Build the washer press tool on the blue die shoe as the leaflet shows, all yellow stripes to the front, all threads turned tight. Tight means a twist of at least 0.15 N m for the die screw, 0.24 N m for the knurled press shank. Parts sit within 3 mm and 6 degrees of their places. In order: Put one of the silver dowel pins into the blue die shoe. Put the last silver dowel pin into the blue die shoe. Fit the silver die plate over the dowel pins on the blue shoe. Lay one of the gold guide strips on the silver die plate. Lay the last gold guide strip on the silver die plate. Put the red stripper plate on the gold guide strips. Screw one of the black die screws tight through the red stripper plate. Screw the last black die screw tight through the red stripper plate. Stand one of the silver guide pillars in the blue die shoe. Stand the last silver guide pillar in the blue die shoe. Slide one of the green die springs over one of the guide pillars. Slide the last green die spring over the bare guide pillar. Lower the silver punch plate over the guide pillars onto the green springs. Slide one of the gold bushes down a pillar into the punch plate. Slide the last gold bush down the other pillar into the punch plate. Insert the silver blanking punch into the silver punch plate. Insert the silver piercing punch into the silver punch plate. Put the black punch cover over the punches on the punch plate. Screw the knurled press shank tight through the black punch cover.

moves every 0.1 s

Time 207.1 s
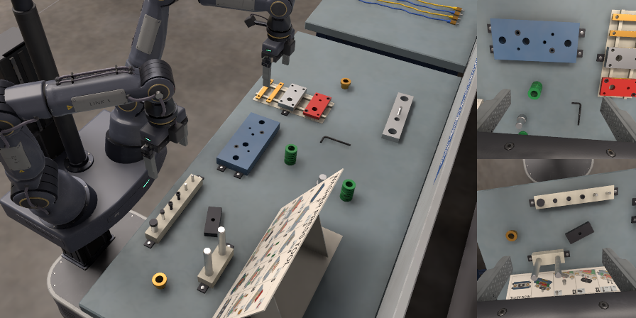C547 R456720448500600500551500586110e379665431 L525730540500600500551500586110e449669559

R499499500 L499499500
R499497500 L499497500
R499493500e500493500 L499492500e500493500
R498486500e500485500 L498485500e500485500
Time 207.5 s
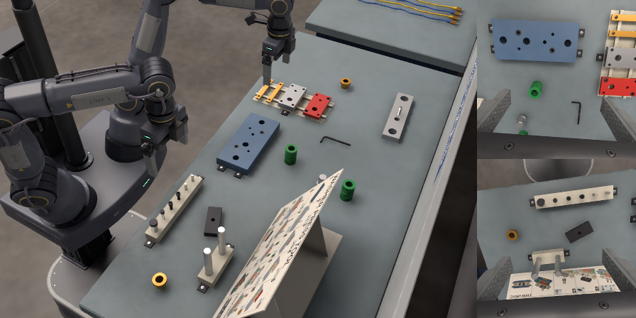C547 R456718448500600500551500586110e380664431 L526727540500600500551500586110e449668558

R498479500e500480500 L498479500e500480500
R498474500e500479500 L499474500e500479500
R499474500e501479500 L499473499e501479499
R499477500e501479500 L498476500e500479500
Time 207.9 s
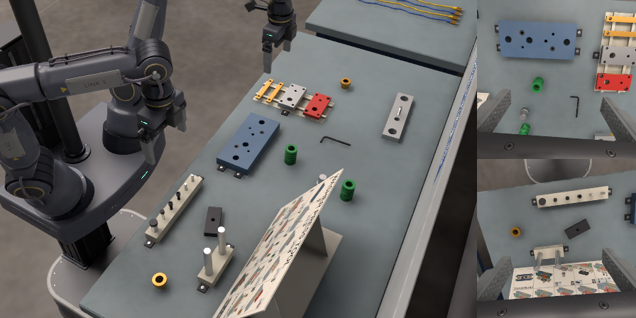C547 R456707448500600500551500586110e380655431 L525717540500600500551500586110e449659558

R499480499e500479500 L498480500e500480500
R498481500e500480500 L499480500e501480500
R498479500e500480500 L499479500e501480500
R499480499e500480500 L499479500e500480500
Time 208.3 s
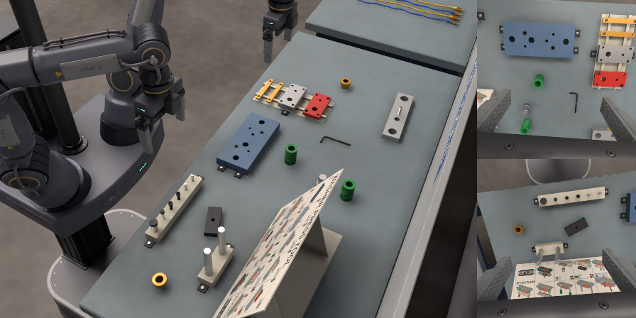C547 R456700448500600500551500586110e380646431 L525709540500600500551500586110e449650559

R499478500e500479500 L498478500e500479499
R498480500e500480500 L498479499e500480500
R498479500e500479500 L499479499e500479500
R498483500e500480499 L499483500e501480500
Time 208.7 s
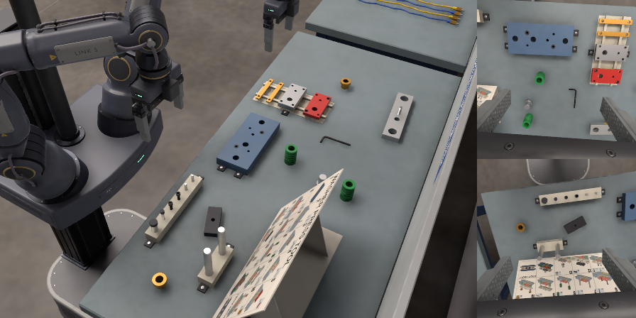C547 R456690448500600500551500586110e380637431 L526699540500600500551500586110e449641558

R499489500e500483499 L498489500e500483500
hold
hold
hold
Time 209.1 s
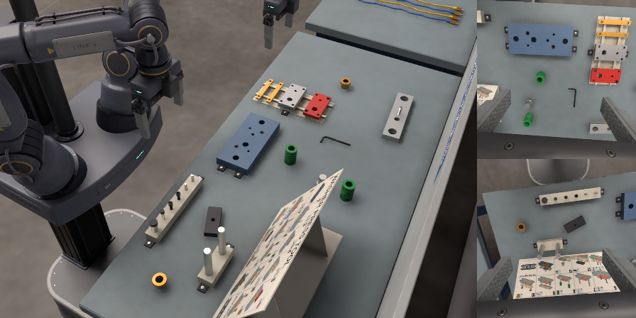C547 R456688448500600500551500586110e380632431 L525697540500600500551500586110e449637559

hold
hold
B498503494
B494510479
B489518462
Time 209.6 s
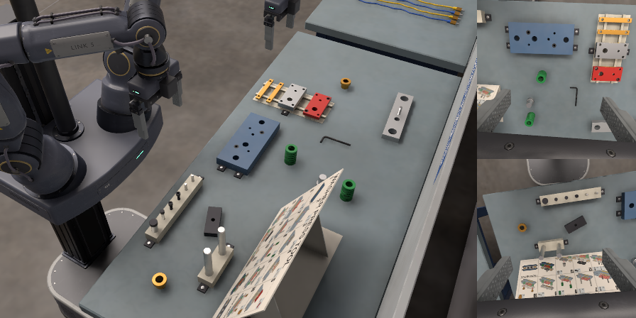C547 R455688447500600500552500585110e377632433 L526697539500600500552500585110e450637559

B484525449
B482529440
B482531437
B483530439
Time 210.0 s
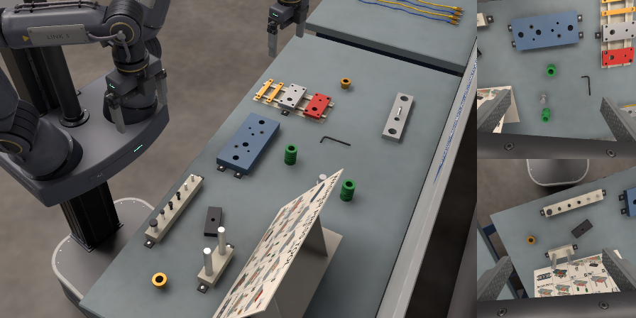C547 R444688450500600500567500574110e366632449 L530697527500600500567500574110e459637560

B485525448
B489517464
B494508481
hold
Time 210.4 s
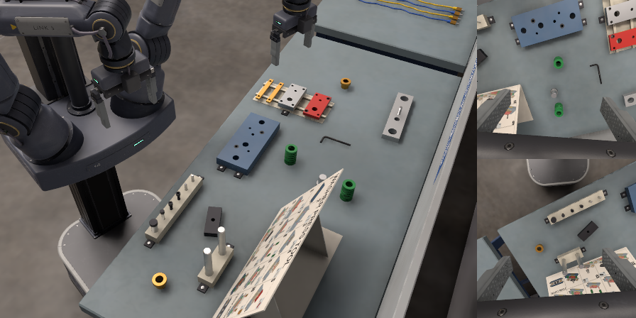C547 R438688453500600500576500565110e359632461 L532697519500600500576500565110e466637560

hold
hold
hold
hold
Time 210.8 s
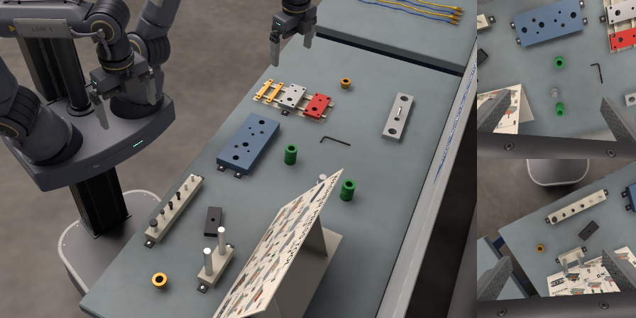C547 R437688452500600500576500565110e359632461 L532697518500600500576500566110e465637560

hold
hold
R496504493 L492506497500501500500
R492509484500500500460 L485514493500503500460
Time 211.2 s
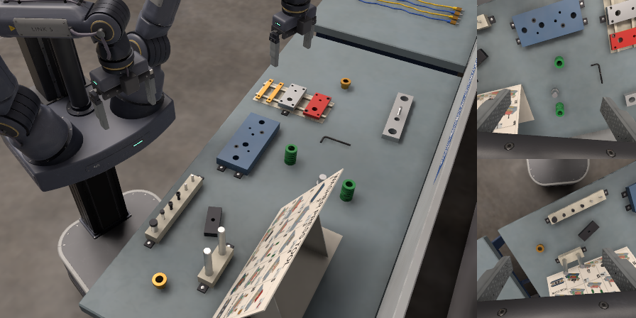C547 R437689451500600500576500566110e359632460 L531698518500600500576500565110e465637560

R487516472500501500460 L475523488500505500460
R484521462500501500460 L468531485500506500460
R482524458 L464536483500507500500
R482525457 L464537482500508500460
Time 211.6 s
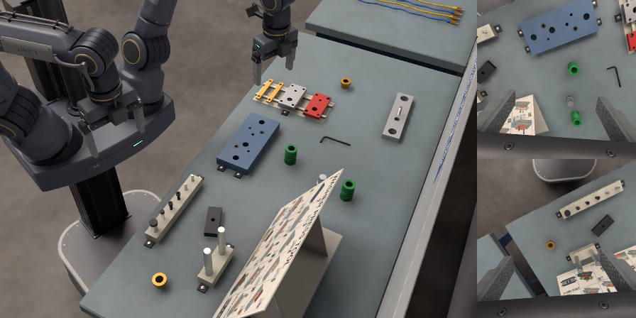C547 R431698436499600501576500565098e356633458 L519712512500600500581500558092e461635562

R482524458499501499460 L464536483500508500460
R482524458500501500460 L464536483500507500460
R483523460500501500467 L463537482499507500460
R486520465 L465537483499508500460
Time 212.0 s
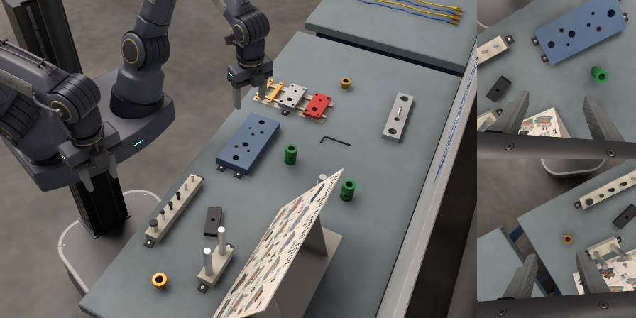C547 R424708418500600501577500564040e356635454 L503728504500600500588500548059e462635561

R490514476 L465536484500508500463
R494508486 L464536483500507500500
R496503494 L464537483500507500500
L464537483499508500500
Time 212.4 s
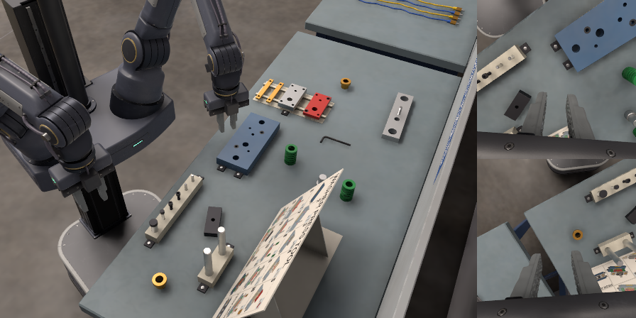C547 R421713410500600501577500564036e357636451 L488745496500600501593499538022e467637553

L465536483499508500500
R500499501 L465536483500507500500
L465537483500507501500
L466536483499507501500
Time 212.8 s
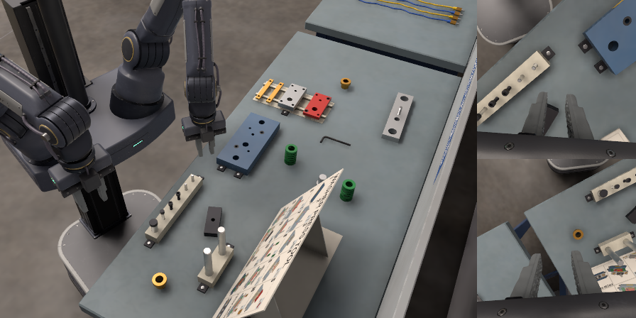C547 R421713410500600500577500564036e357636451 L473762489500600501596500527022e472641536

L466535484499507500500
L471529486500506500500
L479521491500505500500
L487513495
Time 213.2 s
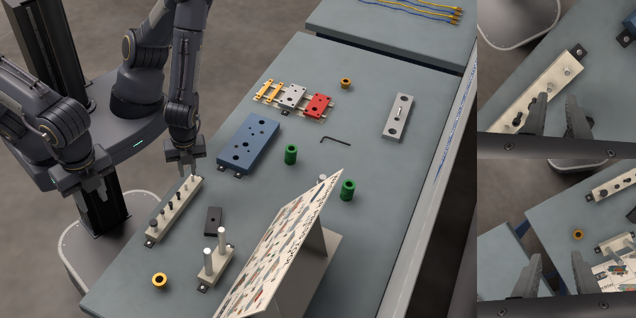C547 R421713410500600500577500564036e357636451 L461774483500600501598500519022e471647517

L494505498
hold
hold
hold
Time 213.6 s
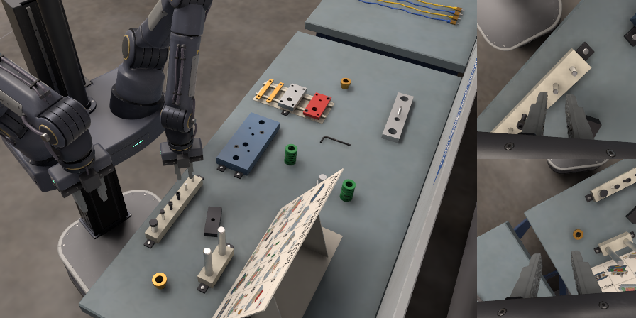C547 R421713410500600500577500564036e357636451 L459776482500600500598500517022e470648515

L499500501
hold
R499499502
hold
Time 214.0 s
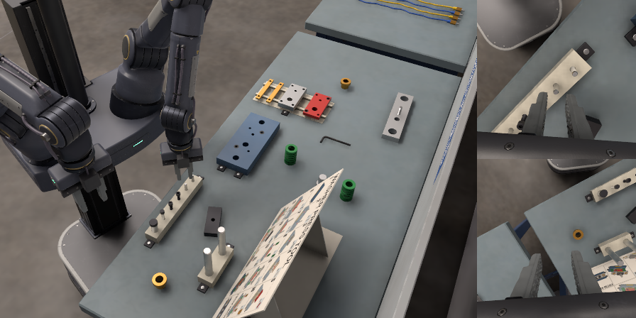C547 R421713410500600500577500564036e357636451 L459777482500600500598500517022e470648515

hold
hold
L500509499
L499518498
L499521499
